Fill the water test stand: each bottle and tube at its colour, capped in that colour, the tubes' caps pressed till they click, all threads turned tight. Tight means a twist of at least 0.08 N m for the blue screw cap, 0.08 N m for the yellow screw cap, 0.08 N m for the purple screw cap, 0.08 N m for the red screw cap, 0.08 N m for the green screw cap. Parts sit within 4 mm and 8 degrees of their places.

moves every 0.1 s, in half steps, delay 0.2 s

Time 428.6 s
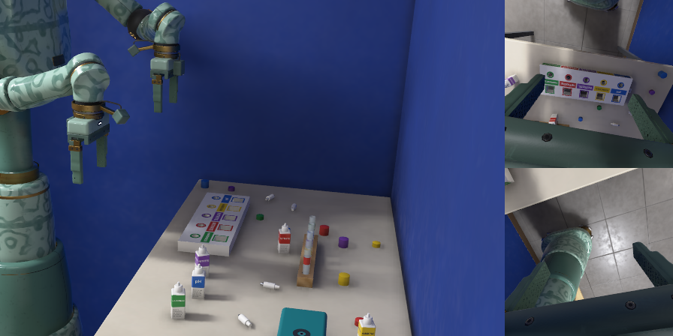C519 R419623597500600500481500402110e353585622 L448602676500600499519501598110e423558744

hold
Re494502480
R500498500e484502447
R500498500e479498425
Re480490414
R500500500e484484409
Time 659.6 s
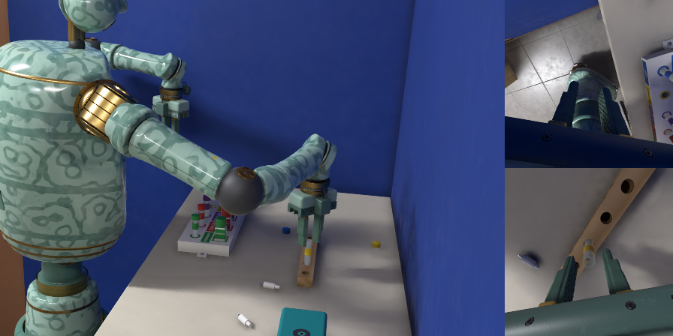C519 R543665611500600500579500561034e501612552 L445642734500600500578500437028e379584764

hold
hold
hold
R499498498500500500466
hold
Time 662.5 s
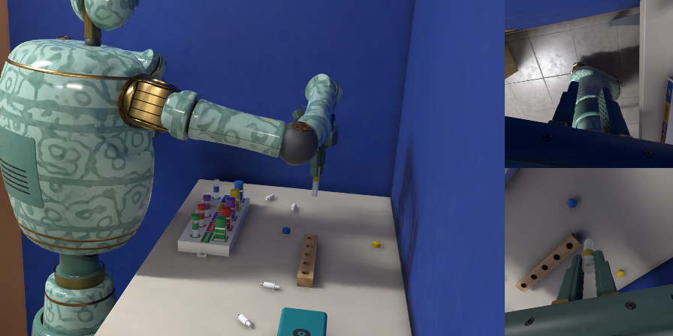C519 R549639670500600500557500582015e530599597 L426642749499600500587500452028e358584766

B505501519
hold
hold
hold
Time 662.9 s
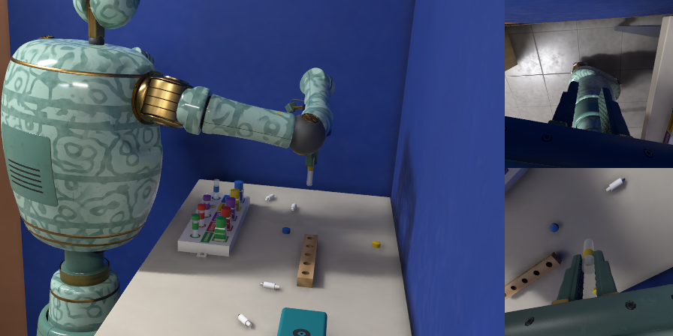C519 R547639687500600500549500587015e535599617 L417642754499600500592500460028e346584765

hold
hold
hold
R499498498
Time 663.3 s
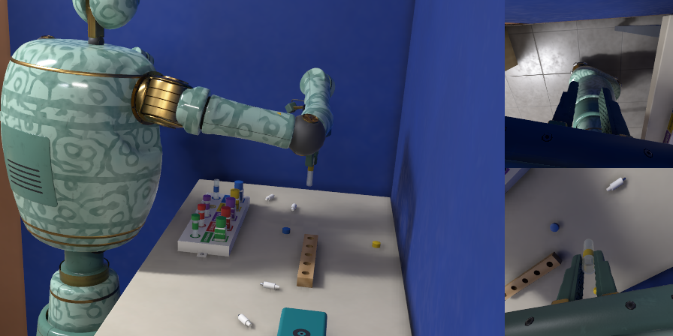C519 R547639686500600500549500587015e535599616 L417642754499600500591501460028e346584765

hold
hold
R471492501
R439484504
R410480508
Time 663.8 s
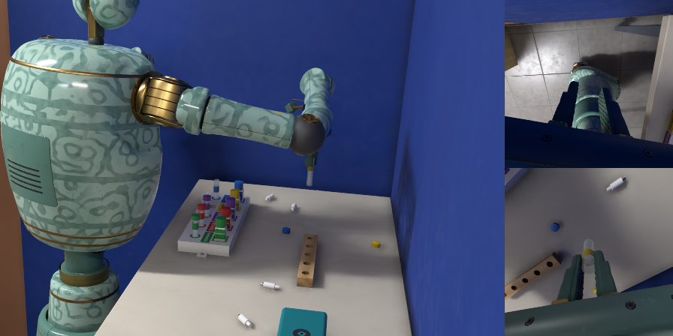C519 R547639686500600500549500587015e535599616 L417642754499600500591501459028e346584765

R388480511500502500500
R377486510
R375492511499504503500
R377500510
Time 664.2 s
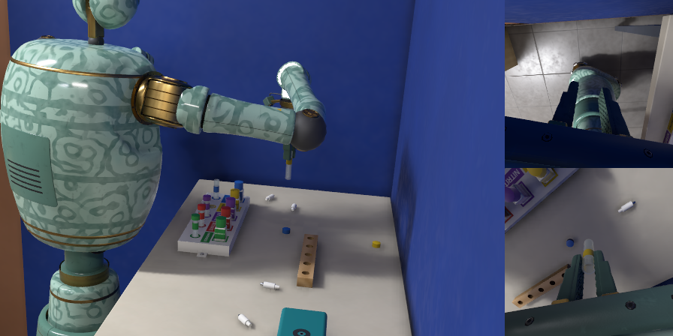C519 R529635688501600500550499587015e536596618 L417642754499600500591501460028e346584765

R377512510499502503500
R379530511501504502500e485520566
R388550511e479538567
R412572508501502502500e474552554
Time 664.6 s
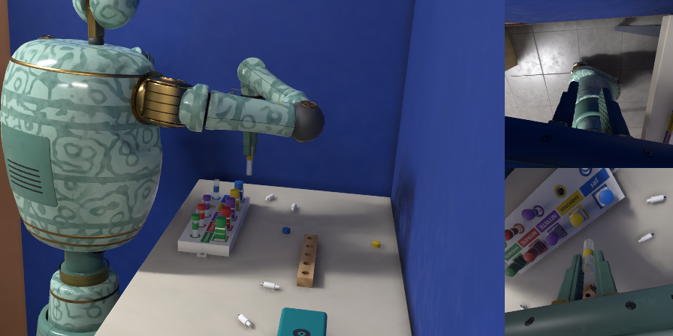C519 R502636691501600500552500586015e535594628 L417642754499600500591501460028e346584765

R437586505e474566532
R462578501501502502500e477564512
R482562500
R496534500
